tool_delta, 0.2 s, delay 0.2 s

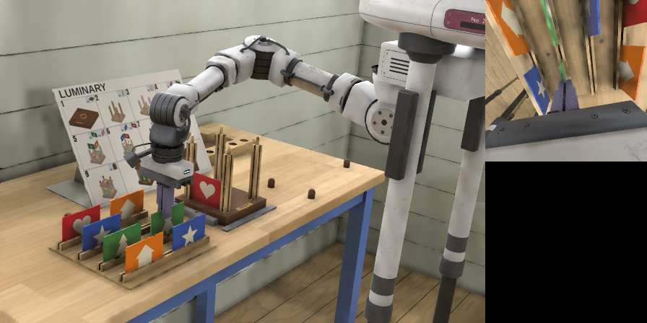R -123 591 1324, -1 100 -1, -79 0 61, 2. Base. Camera 1509, 2 33 94, 100 -7 0

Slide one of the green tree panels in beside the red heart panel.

R482506434500501500498 B500500500
